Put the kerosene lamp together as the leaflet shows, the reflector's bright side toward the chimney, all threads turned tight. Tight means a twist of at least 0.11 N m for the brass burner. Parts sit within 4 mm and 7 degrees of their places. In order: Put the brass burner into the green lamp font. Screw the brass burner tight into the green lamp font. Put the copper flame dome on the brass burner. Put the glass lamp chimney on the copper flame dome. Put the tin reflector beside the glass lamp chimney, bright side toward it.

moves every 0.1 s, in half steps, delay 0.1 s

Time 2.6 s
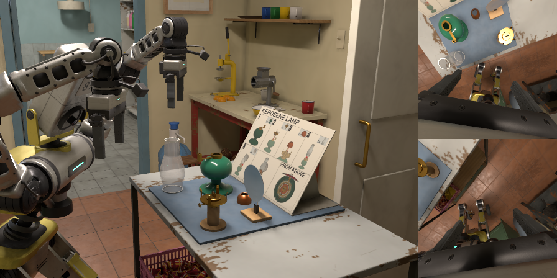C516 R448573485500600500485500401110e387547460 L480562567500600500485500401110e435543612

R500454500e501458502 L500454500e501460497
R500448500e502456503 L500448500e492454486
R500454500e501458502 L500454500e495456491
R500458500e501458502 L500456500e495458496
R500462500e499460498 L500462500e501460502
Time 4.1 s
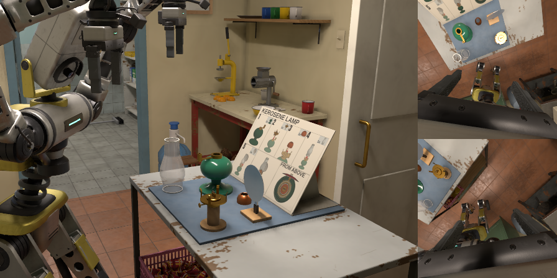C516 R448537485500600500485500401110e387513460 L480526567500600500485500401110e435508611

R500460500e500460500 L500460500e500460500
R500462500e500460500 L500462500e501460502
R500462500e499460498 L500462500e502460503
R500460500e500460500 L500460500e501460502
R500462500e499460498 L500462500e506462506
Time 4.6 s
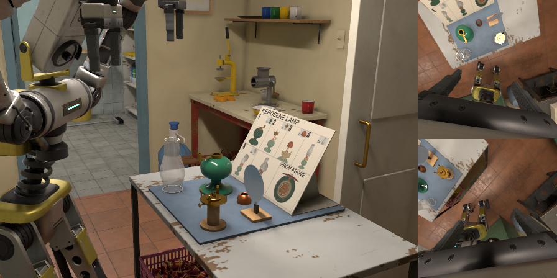C516 R448526485500600500485500401110e387502460 L480515567500600500485500401110e435497611

R500470500e497462495 L500470500e505462513
R500482500e497474495 L500482500e501472511
R500492500 L500492500
hold
hold
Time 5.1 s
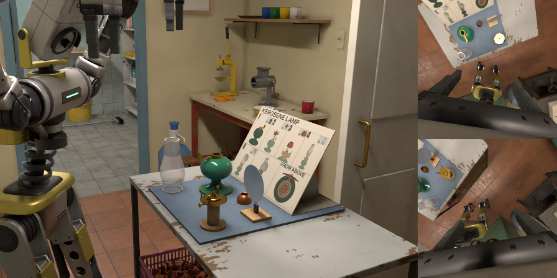C516 R448520485500600500485500401110e387494459 L480509567500600500485500401110e435489613

hold
L510536492500510500494e521512518
L521574484500522500500e543526536
L528594480500536500500
L529600477500550500500
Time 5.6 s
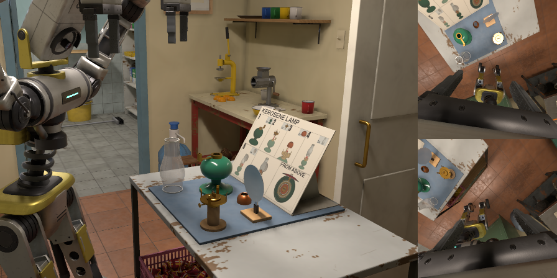C516 R448520485500600500485500401110e387494459 L483520565500600500474500403104e440492616

L528606475500564500500
L530610476500574500500e547542510
L530612476498578501500e546546504
L530612476498578501500e547550499
L530612476500578500500e547554494
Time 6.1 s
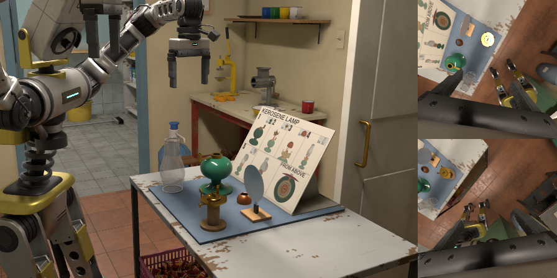C516 R448520485500600500485500401110e387494459 L491551558500600500420500440104e453503620

L530614476499580498500e546558488
L530614476499582498500e542562486
L530612476500580500500e539564480
L529612475500580500500e536568475
L530612476499582498500e531568474
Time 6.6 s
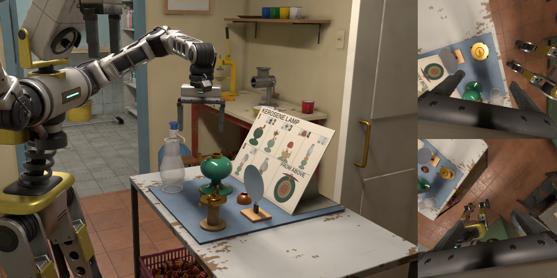C516 R448520485500600500485500401110e387494459 L499579552499600500400499506104e466520616

L530612476499578498500e526570472
L529612477499570498500e523572467
L526602481500548500500e515566469
L522588486500526500500e509556472
L513562490499510498500e505538481
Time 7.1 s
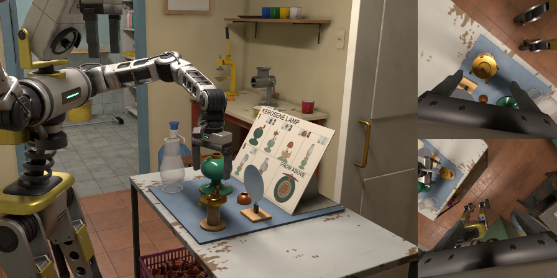C516 R448520485500600500485500401110e387494459 L507610546499600500425499566104e473540608

L506538494499502498500e503524489
L503520498e500508496
Le501502497
L500500500
hold
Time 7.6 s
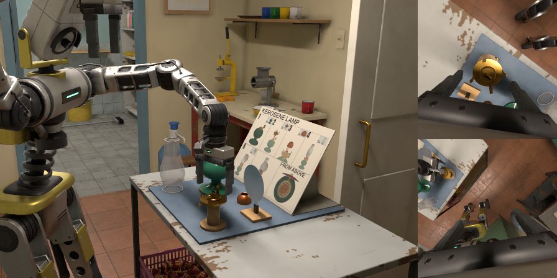C516 R448520485500600500485500401110e387494459 L509621545500600500428500570104e473546605

hold
hold
L499514503500502500500
L500530504
L499540503500502500500
L500540500
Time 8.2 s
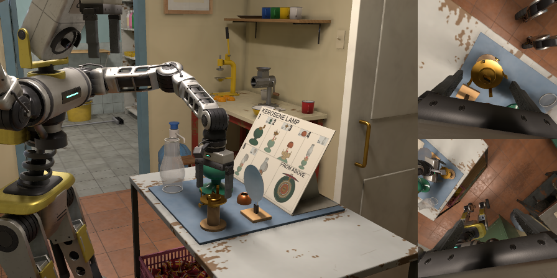C516 R448520485500600500485500401110e387494459 L508625545500600500429500570104e474548605

L500534500
L502522499
L500512500
hold
hold
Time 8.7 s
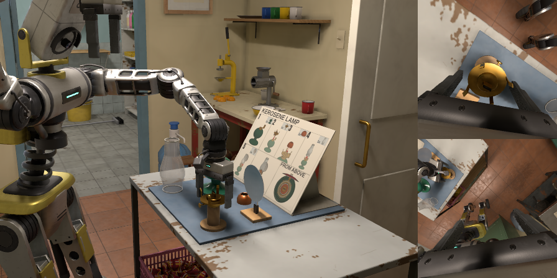C516 R448520485500600500485500401110e387494459 L508632545500600500429500571104e474553604

L500500500500500500464
hold
hold
hold
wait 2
L500476500
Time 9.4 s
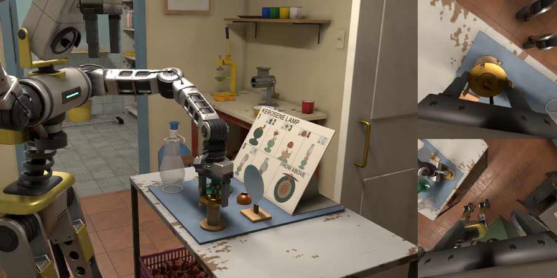C516 R448520485500600500485500401110e387494459 L508632545500600500429500571079e474553604

L500450500e498466505
L500432500e498458508
L500424504502494499500e496454509
L501420522500468500500
L502422545500440500500
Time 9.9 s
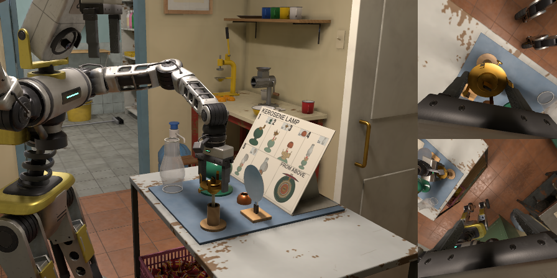C516 R448520485500600500485500401110e387494459 L508620545500600500429500570079e473544606

L504434557500420500500
L504452564501406502500e488458552
L504466569501400502500e485460552
L504472569500400500500e482466554
L503476571500400500500e482472554
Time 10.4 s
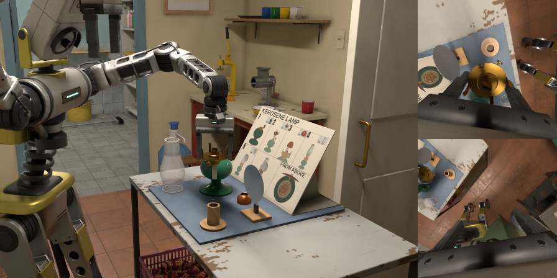C516 R448520485500600500485500401110e387494459 L509602561500600500400500499079e470532620

L503478571500398500500e481476552
L505482571498398501500e479476548
L504486569498400501500e478482547
L504486569501400502500e482496549
L504488569501400502500e483504551
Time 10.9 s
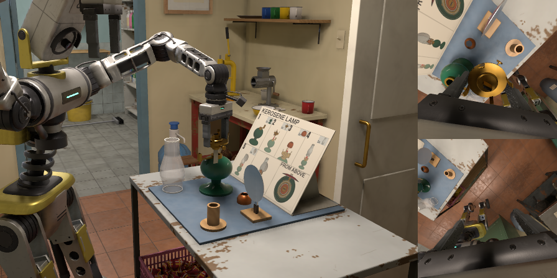C516 R448520485500600500485500401110e387494459 L510597579501600499437500422079e464525635

L504490569500400500500e481508552
L503490567500400500500e479508548
L502492565500398500500e480512546
L503494567500402500500
L503500571501420502500e478514542
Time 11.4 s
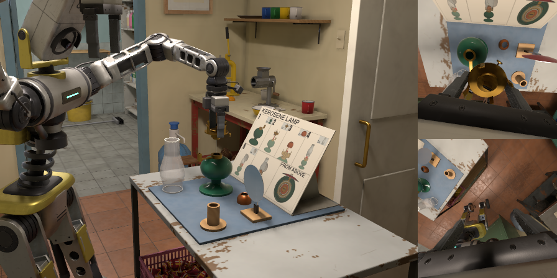C516 R448520485500600500485500401110e387494459 L511594600500600500538500407079e459527649

L505506571501440502500e479522541
L502516549500468500500
L502520524502490499500
L500516509
L501508502
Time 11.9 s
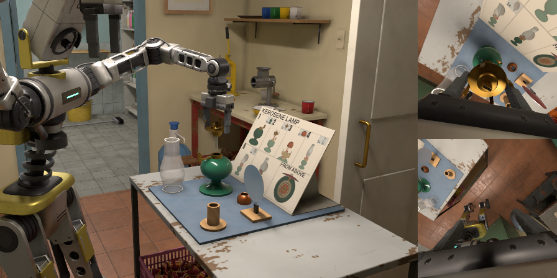C516 R448520486500600500485500401110e387494459 L512596615500600500575500434079e455531657

hold
hold
hold
L499516498
L499534498500502500500
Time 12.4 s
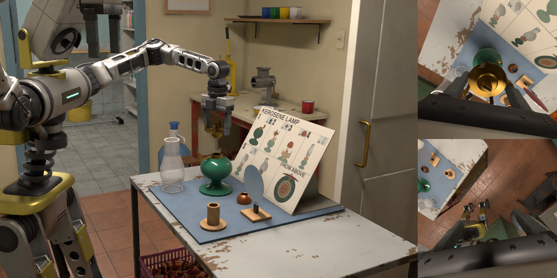C516 R448520485500600500485500401110e387494459 L512598615500600500575500434079e455532657

L500548500
L500552500497502499500
L499544498
L499534498500502500500
L500524500
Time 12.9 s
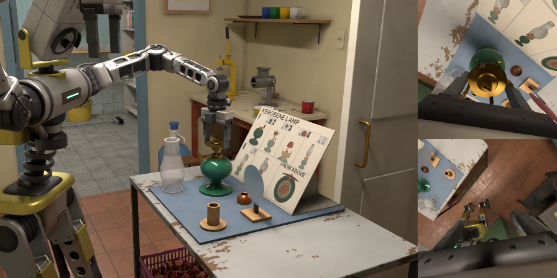C516 R448520485500600500485500401110e387494459 L512610615500600500574500433079e456537658

L502518499
L500510500
L500504500e500512504
hold
hold
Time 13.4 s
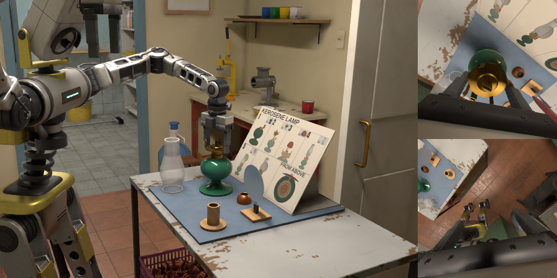C516 R448520485500600500485500401110e387494459 L512613615500600500574500433079e457539658

hold
L500504500500514500500
L500504500500540500500
L500506500499564498500
L500506500500580500500
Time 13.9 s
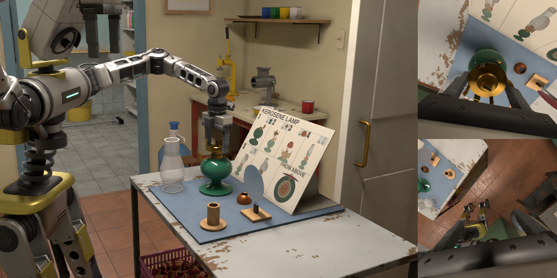C516 R448520485500600500485500401110e387494459 L512613615500600500559500419079e457540658

L499506498500588500500
L499506498498592501500
L499506498498592501500
L499506498500592500500
L499506498500592500500
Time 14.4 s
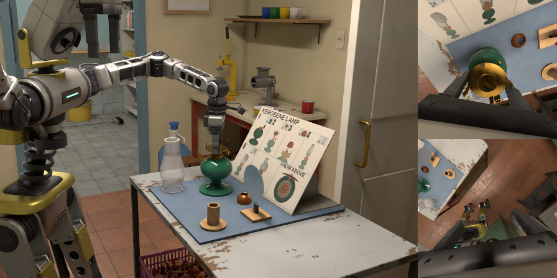C516 R448520485500600500485500401110e387494459 L512614615500600500479500402079e457543659

L499506498500592500500
L499506498500592500500
L499506498500592500500
L499506498500592500500
L499506498500592500500
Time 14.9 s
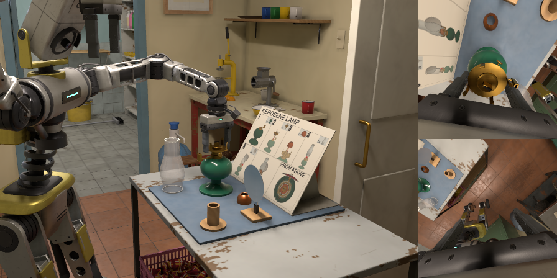C516 R448520485500600500485500401110e387494459 L512614615500600500416500446079e457546660

L499506498500592500500
L499506498500592500500
L499506498500592500500
L499506498500592500500
L499506498500592500500
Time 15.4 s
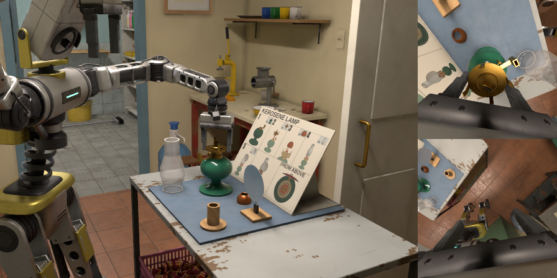C516 R448520485500600500485500401110e387494459 L512614615500600500404500529079e457548660

L499506498500594500500
L499506498500594500500
L499506498500592500500
L499506498500592500500
L499506498500592500500
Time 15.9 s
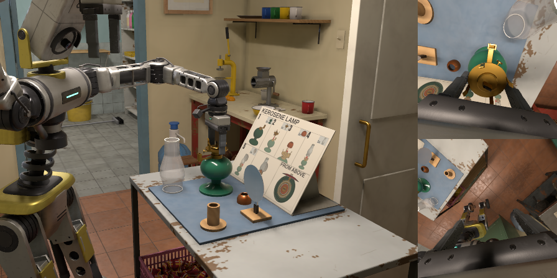C516 R448520485500600500485500401110e387494459 L512614615500600500469500595079e457550660

L499506498500592500500
L499508498500592500500
L499506498500576500500
L499504498500548500500
L499504498500526500521
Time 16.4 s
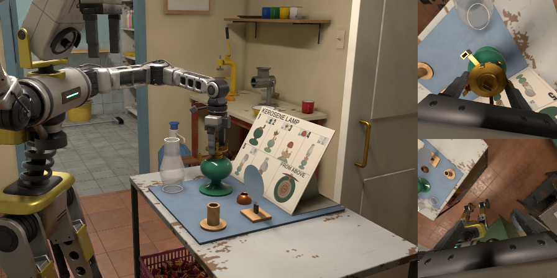C516 R448520485500600500485500401110e387494459 L512614615500600500545500589079e457552661

hold
L500500500
L500496500
L500494500500480500500
L500496500500442500500
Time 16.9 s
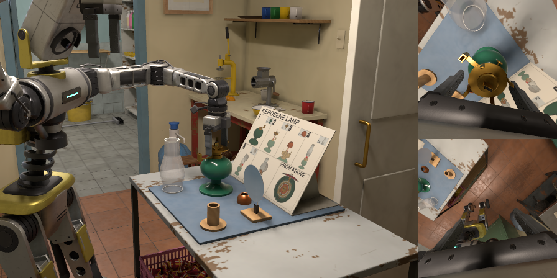C516 R448520485500600500485500401110e387494459 L512614615500600500549500587100e457552661

L500498500500418500500
L500500500500412500500
L500500500500410500500
L498500501500410500500
L500500500500410500500
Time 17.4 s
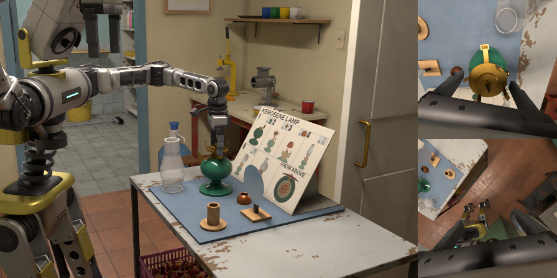C516 R448520485500600500485500401110e387494459 L512613614500600500473500596100e457553661

L500500500500410500500
L500500500500412500500
L500500500500412500500
L500500500500410500500
L500500500500410500500
